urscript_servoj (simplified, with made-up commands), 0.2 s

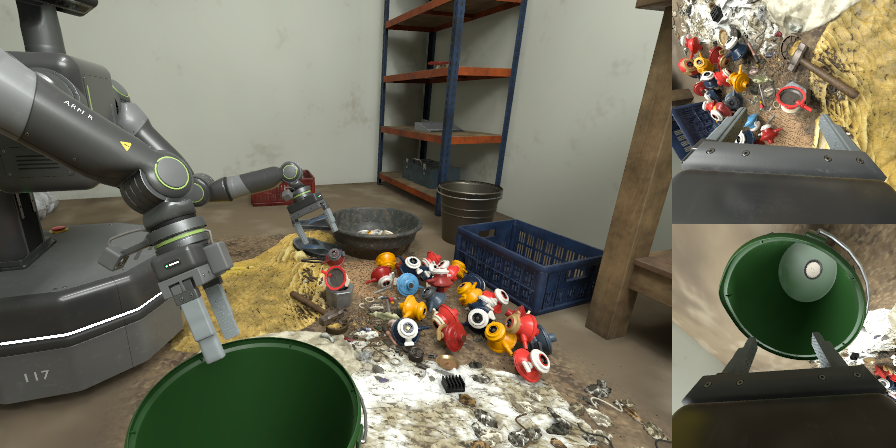R joints -36 107 112 56 -46 51, 378 -604 343, 29 -37 -88, 20 92 -32, 79. L joints 40 -7 66 15 -80 63, 665 28 232, 33 -37 -87, -68 55 -49, 104. Torso joints 121. Camera 399 -1022 625, 28 91 -31, 96 -29 1
right: servoj([-0.6276, 1.8678, 1.9562, 0.9787, -0.8104, 0.8952])
right: rq_move(71)
left: servoj([0.6991, -0.1197, 1.1442, 0.2547, -1.3908, 1.1051])
left: rq_move(14)
set_torso([0.121])

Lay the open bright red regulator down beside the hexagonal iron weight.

right: servoj([-0.6111, 1.8213, 1.9563, 0.9589, -0.8247, 0.8697])
left: servoj([0.6940, -0.1200, 1.1292, 0.2550, -1.3734, 1.0983])
set_torso([0.149])
